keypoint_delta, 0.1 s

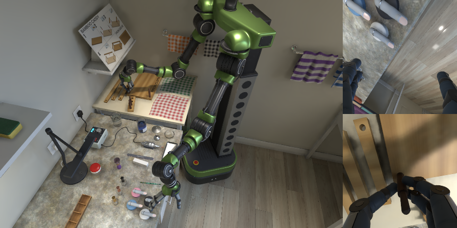R -331 1155 1343, 5 100 0, 94 -4 -33, 3, tips 0 -11 145, 12 12 146, -12 8 146. L -27 1146 442, -25 88 -41, 93 33 15, 126, tips 0 75 145, 12 -74 147, -12 -74 147. Base. Camera 1219, 0 73 68, 100 0 0

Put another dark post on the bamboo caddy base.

R500501498505499498496499501t500499500i500499500m500500501 L500500500 B500500500
